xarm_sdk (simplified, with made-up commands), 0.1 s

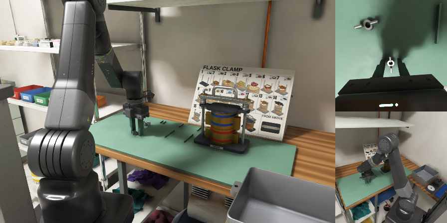R 511 -26 23, 0 0 -100, -46 -89 0, 35. Base. Camera -401 -358 448, 92 20 -33, 20 -98 -2
arm.set_servo_cartesian([510.9, -26.4, 23.1, 179.8, 0.1, -27.2])
arm.set_gripper_position(269)
base.move(0.0, 0.0, 0.0)

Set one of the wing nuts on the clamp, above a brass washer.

arm.set_servo_cartesian([510.7, -26.1, 23.2, 179.8, 0.1, -27.2])
arm.set_gripper_position(0)
